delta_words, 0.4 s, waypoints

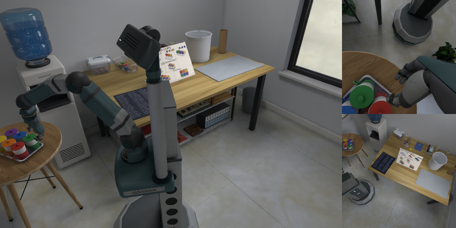R -794 808 1037, -66 71 25, 65 70 -28, 39, tips 15 20 125, 21 74 126, 4 74 125. Base. Camera 1678, -2 56 83, 100 4 0

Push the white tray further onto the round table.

R left 14 up 61 away 5 open 11t500494500i500505500m500505500 B500500500
